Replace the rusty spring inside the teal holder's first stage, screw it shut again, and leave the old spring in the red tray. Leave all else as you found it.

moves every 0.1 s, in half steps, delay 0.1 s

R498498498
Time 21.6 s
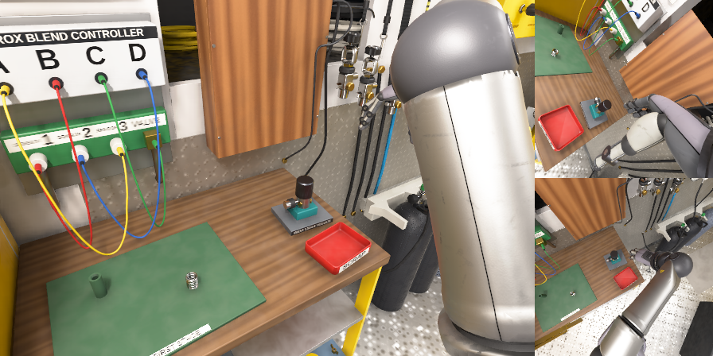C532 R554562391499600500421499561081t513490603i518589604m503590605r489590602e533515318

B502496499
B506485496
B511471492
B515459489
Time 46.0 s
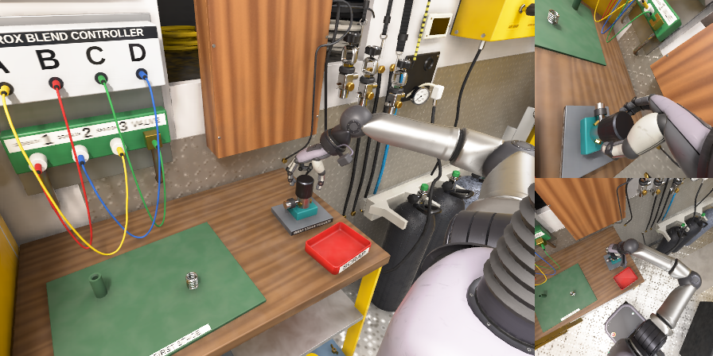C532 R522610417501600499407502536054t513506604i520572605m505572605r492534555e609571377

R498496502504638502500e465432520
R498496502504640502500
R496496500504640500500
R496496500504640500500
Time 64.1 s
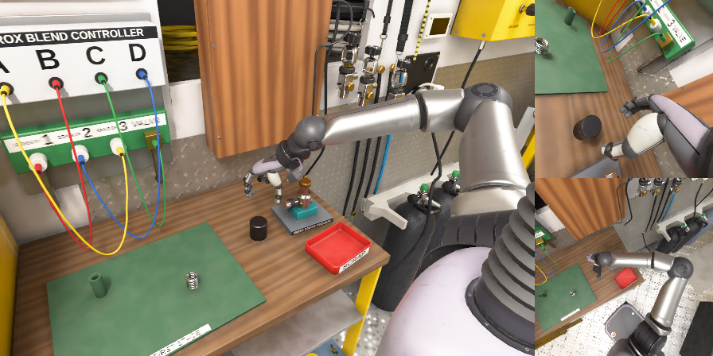C532 R497608403500600500410500543056t513505605i520573606m505574606r492534555e590548383

R582456546500540498500i500499500m500499500e567564487
R584478548500542498500t500509500i500496500m500496499r500500499e561582489
R584494548500542498500t500502500i500499500m500498500r500500501
R576506544502538498500t500509499i500495500m500494499r500500499
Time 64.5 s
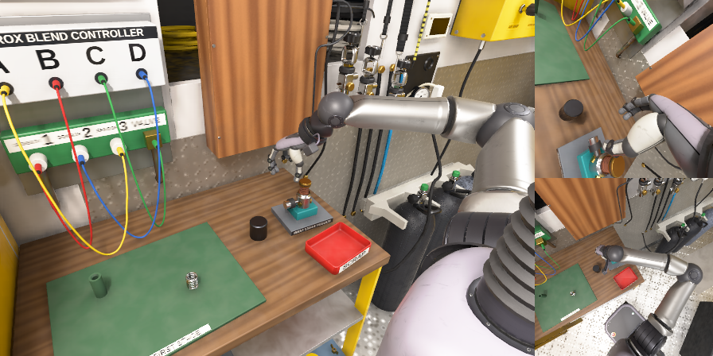C532 R508599410500600500419500559048t513509605i520570606m505569606r492534555e602557380

R556520531502528498500t500497500i500500499m500501500r500500501
R535528518502518498500i500500499
Ri500502500
hold
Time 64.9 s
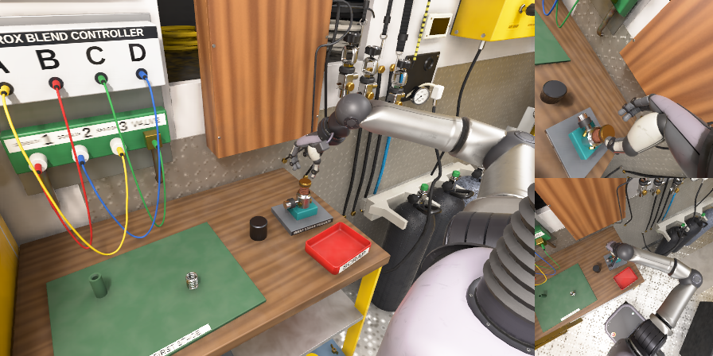C532 R521601417500600500433500575041t513513604i520567605m505567605r492534555e608568378

hold
R498500498500500500500
hold
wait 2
R500512500
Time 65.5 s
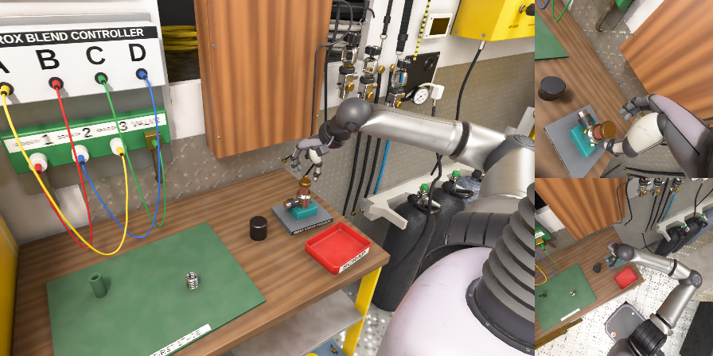C532 R522602417500600500435500576045t513511605i520568605m505568605r492534556e608569378

R500526502t500505500i500496500m500496500
R500536500t500506500i500495500m500495500
R500536500i500495500
R500526498t500505500i500495500m500495500
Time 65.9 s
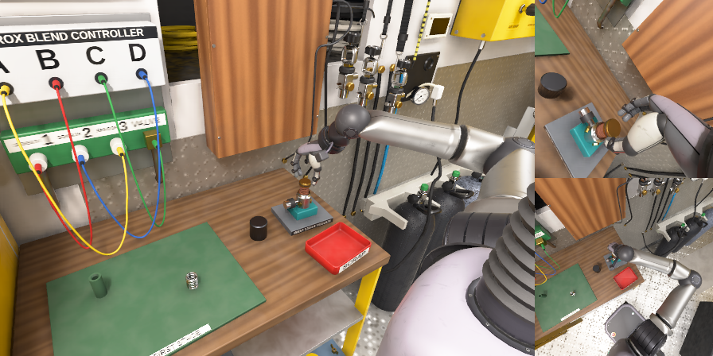C532 R522606418500600500435500576039t513514605i520566605m505565605r492534556e609570377

Rt500504500i500495500m500495500
Rt500504500i500495500
Rt499504500i500495500m500495500
Rt499504500i500495500m500495500
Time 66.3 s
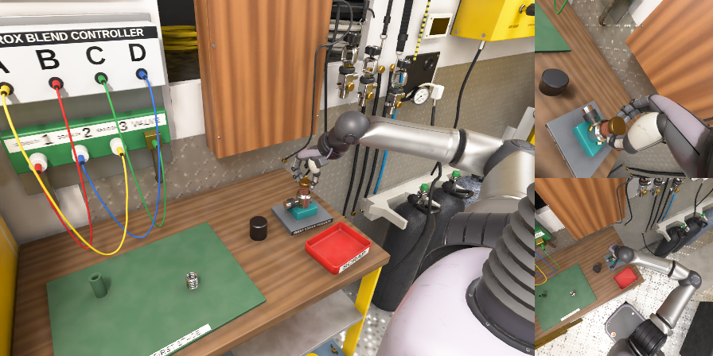C532 R522609418500600500435500576028t513519605i520559605m505559605r492534556e609571377

Rt499500500i500499500m500498500
Rt501505499i500498499r500500499
Rt501510498i499497499m500498499r500500498
Rt501513497i499495499m500496498
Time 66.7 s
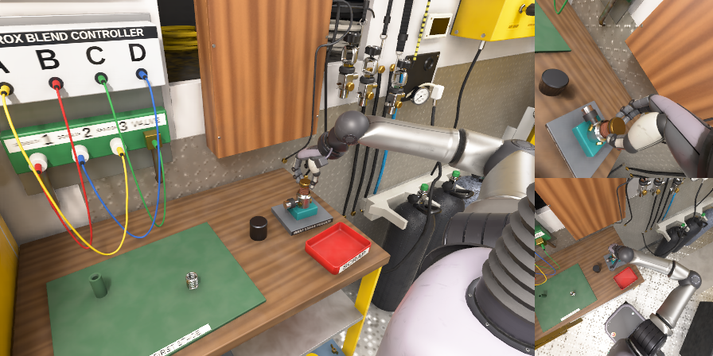C532 R522609418500600500435500576026t513520605i520558605m505558605r492534555e609571377

Ri499494499r500500497
Ri499492498m499494498
Rr500500498
Rt501511497r500500498
Rr500500498
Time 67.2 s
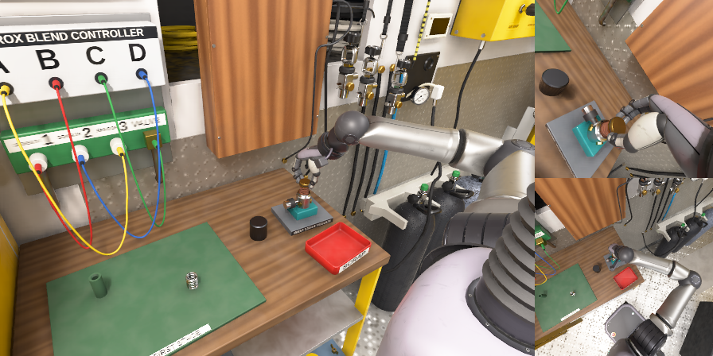C532 R522609418500600500435500576024t513521604i520558605m505558605r492534552e609571377

R498486498
R498466498r500500498
R498444498
R498430498
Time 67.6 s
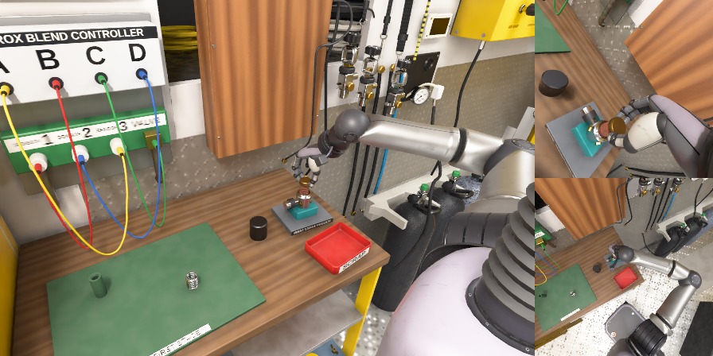C532 R522607418500600500435500576024t513521604i520557605m505557605r492534550e609570377

R484430491500498500500r500501498
R459436476500496500500
R430454456500492500500e457430518
R407474441500488500500
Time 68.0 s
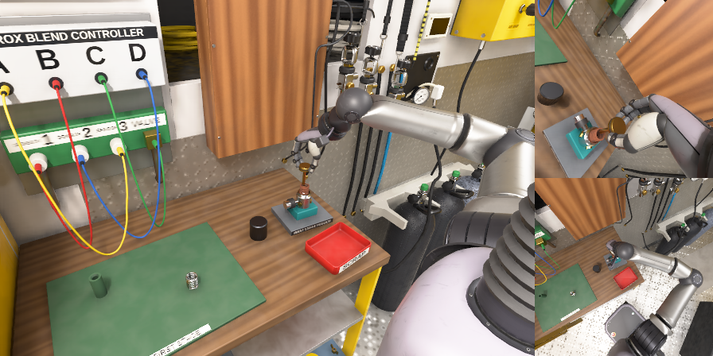C532 R521597417500600500434500575024t513521604i520557605m505557605r492535548e607564378

R391494432500484500500r499501499
R386504428500484500500
R384510428500484502500
R384512426500484502500
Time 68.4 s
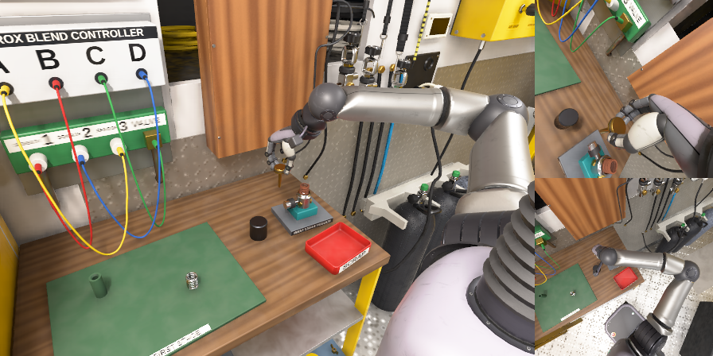C532 R503593406501600500428500570024t513521604i520557605m505557605r491536547e594550382

R384512426500484502500
R386512426500484502500e388462500
R386510426500484502500
R386510428500484502500
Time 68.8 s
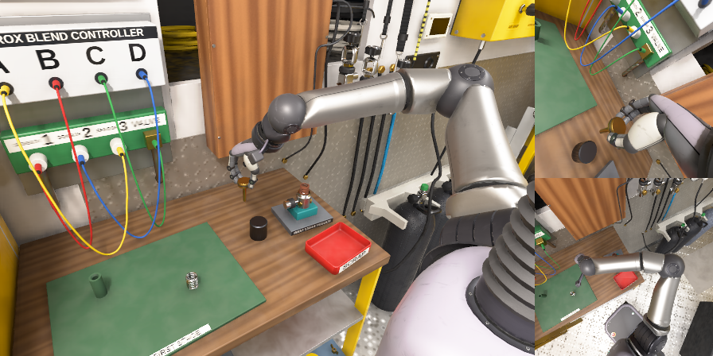C532 R483595394500600500422500563024t513521604i520557605m505557605r491536547e575539383

R384510428500484502500
R384510428500484500500e383494478
R386510426500484500500
R386510426500484502500
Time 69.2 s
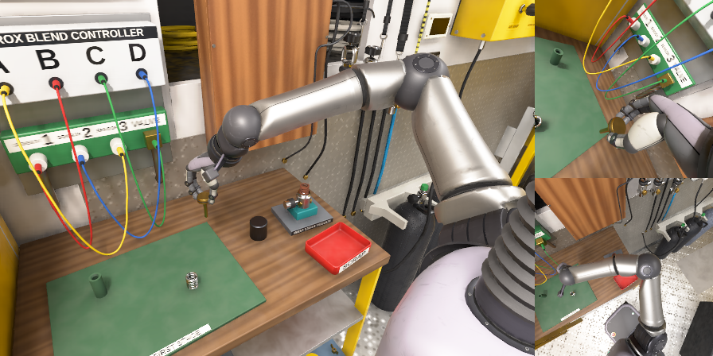C532 R463598382501600500416500555024t513521604i520557605m505557605r491536547e555536380

R386510426500484502500
R386510428500484502500e392526456
R386510428500484502500e396534453
R386510428500484502500e399542447
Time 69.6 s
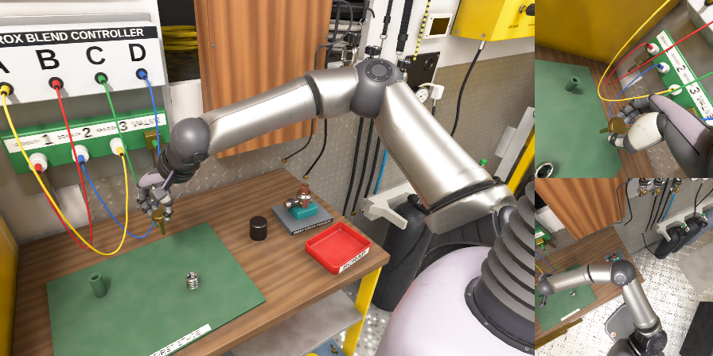C532 R445599372501600500412501548024t513521604i520557605m505557605r491536547e535538374

R388512428500484502500e401546439
R391516430502484502500e405554431
R409520441502486502500
R434526457
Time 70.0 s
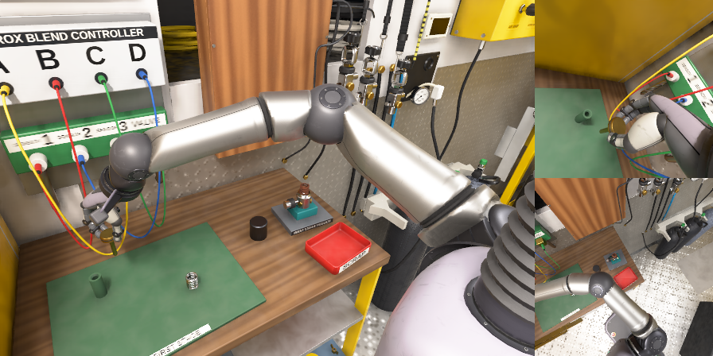C532 R425602360500600499408501539024t513521604i520557605m505557605r491536547e518546364

R461522476
R483514489500498500500
hold
hold
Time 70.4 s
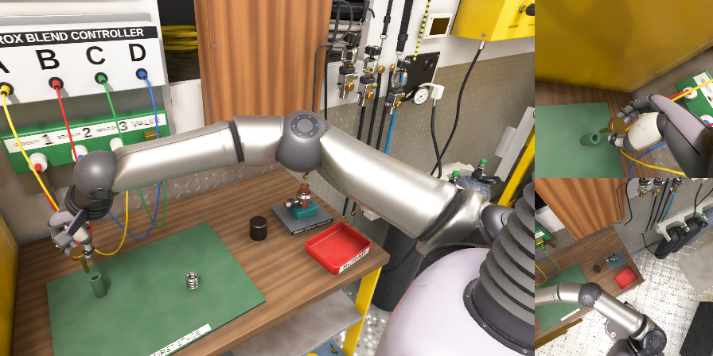C532 R414606353500600500406500534024t513521604i520557605m505557605r491536547e510552356

R502498500502500502500
hold
hold
R502498498500500500500
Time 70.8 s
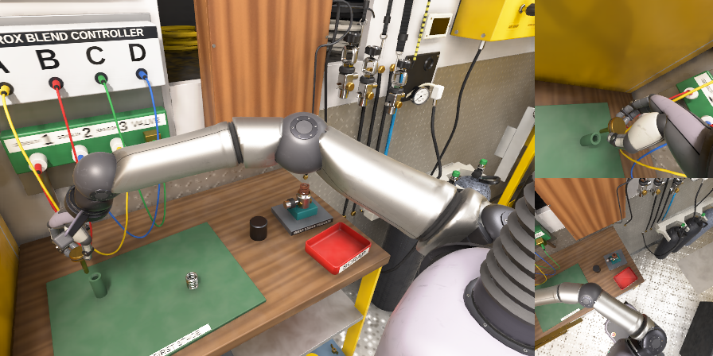C532 R413607353500600500406500534024t513521604i520557605m505557605r491536547e510552356

R500498498
hold
hold
hold
hold
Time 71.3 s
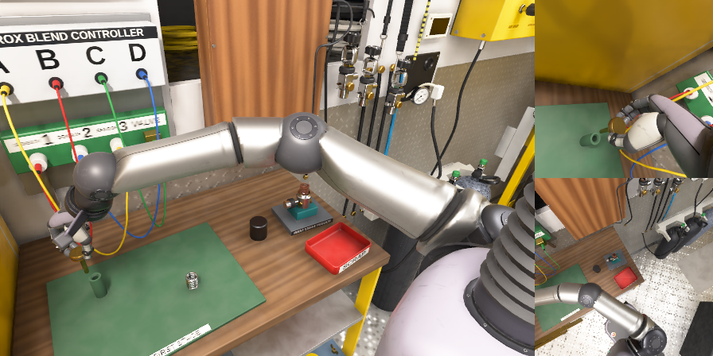C532 R413607353500600500406500534024t513521604i520557605m505557605r491536547e509553356

R502498498
R504498498
hold
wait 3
R510496501
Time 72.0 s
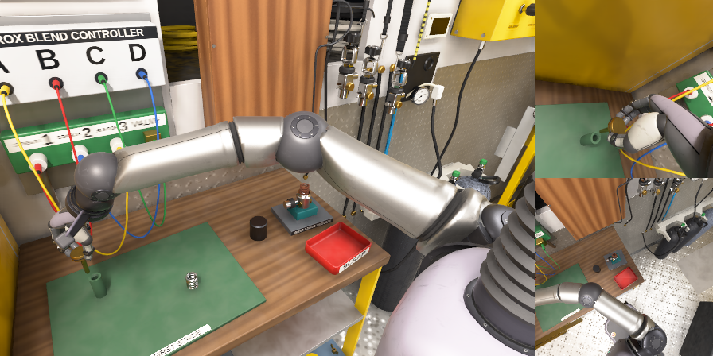C532 R414607353500600500406500534024t513521604i520557605m505557605r491536547e510552357

R518496501
R518496501
Rt500512497m501495498
hold
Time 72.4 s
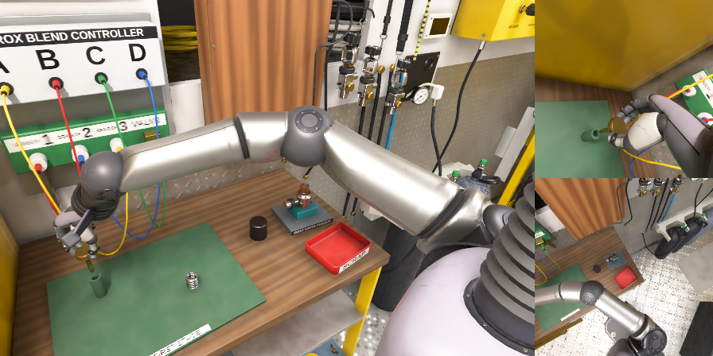C532 R416606353500600500406500534024t513521604i520557605m505557605r491536547e511551358

hold
hold
hold
hold
R500512498
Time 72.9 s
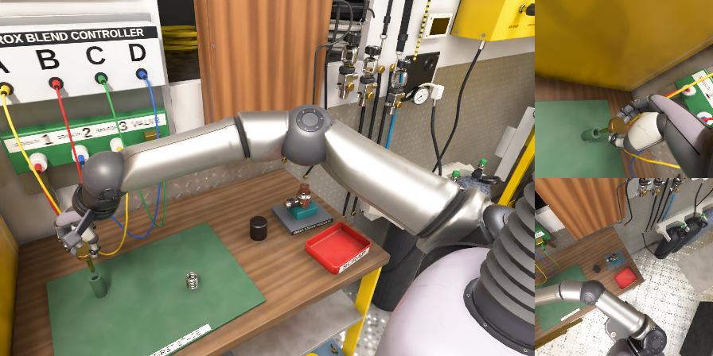C532 R416606353500600500406500534024t512521604i520557605m506558605r491536547e512550358

R498528496
R498540496
R500542498
R502542498
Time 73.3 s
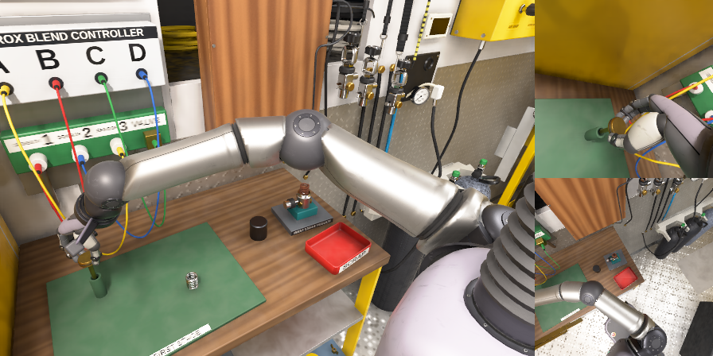C532 R416610353500600500406500534024t512521604i520557605m506558605r491536547e511552358

R502542498
R502542498t502511497e496524504
R500536498
R500526498
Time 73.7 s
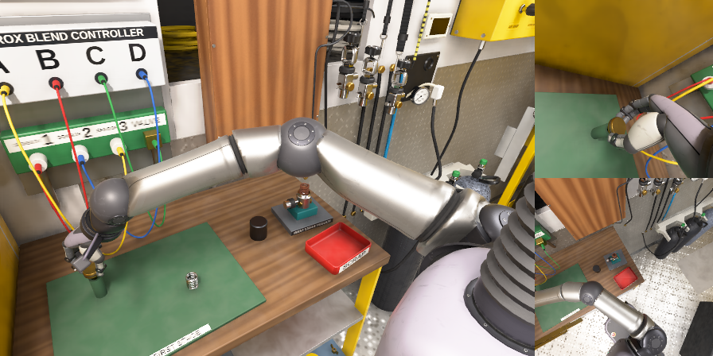C532 R416619353500600500406500534024t512521604i520557605m506558605r491536547e510555358

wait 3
Rt501509498i499495499m500496499
Rt500503500i500498500m500499500
Rt500499500i500501500m500501500
Rt500498500i500502500m500502500
Rt500497500i500503500m500503500
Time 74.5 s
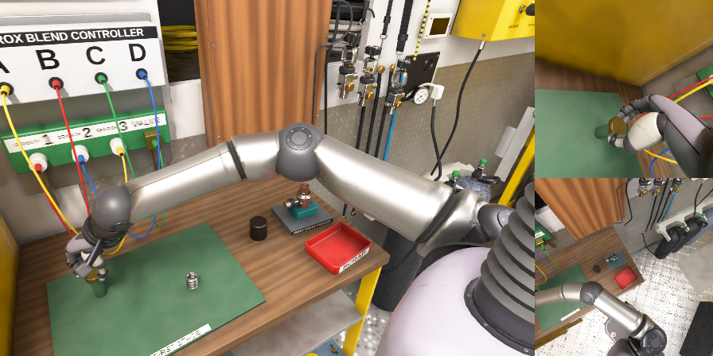C532 R416621353500600500406500534027t512519604i520559605m506559605r491536547e509557358

Rt500496500i500504500m500504500
Rt500492500i500508500m500508500r500499504
Ri500507500
Rr500500505
Rr500499505
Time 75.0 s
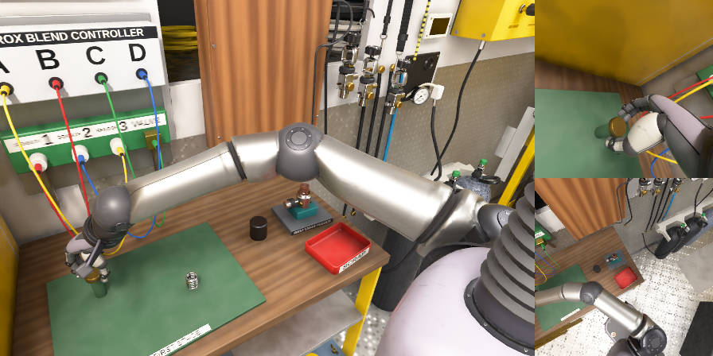C532 R416621353500600500406500534038t512514604i520564605m506564605r491535548e509557358

Ri500501500
Rr501499503
hold
hold
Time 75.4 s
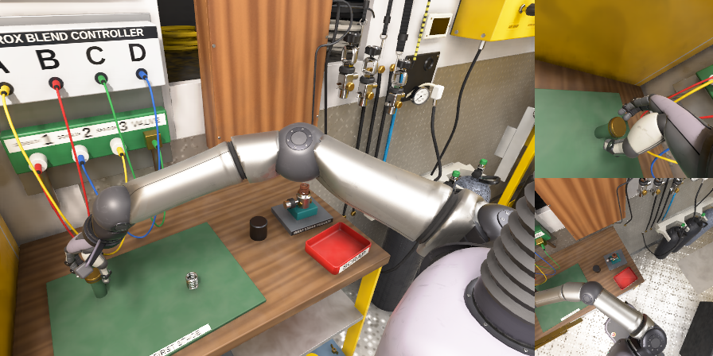C532 R416621353500600500406500534044t512511604i520568605m506568605r492534555e509557358

R502494498r500500501
R502476498
R510456503t500501500
R535444520500504500500t501505500i500498500m499498500
R564444539500508500500t500502500e558442549
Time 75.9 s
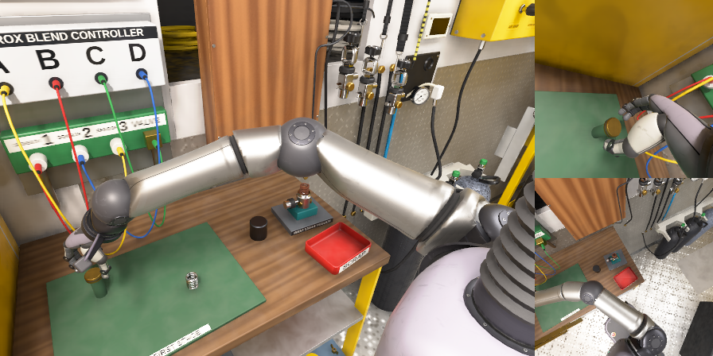C532 R417617353500600500406500534044t512511604i520568605m506568605r492534555e510556359

R589456555500512500500t500504500i500498500e577440562
R605468563500514500500t500499500m500499500e589446565
R611478566500516500500e593452559
R613484566500516498500t500499500e597460553
